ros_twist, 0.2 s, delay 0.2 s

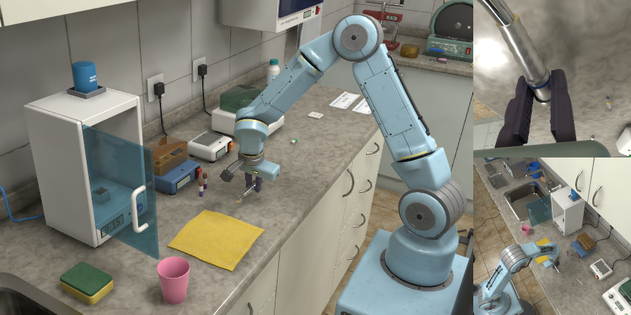R 516 5 55, 5 -15 -99, 100 -1 5, 18. Base. Camera -1 979 724, 44 -76 -47, -86 -52 3

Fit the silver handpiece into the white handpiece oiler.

twist: {linear: {x: 0.024, y: 0.076, z: 0.101}, angular: {x: 0.59, y: -0.24, z: -0.36}}
gripper: {position: 0.009}
cmd_vel: {linear: {x: 0.000, y: 0.000}, angular: {z: 0.00}}
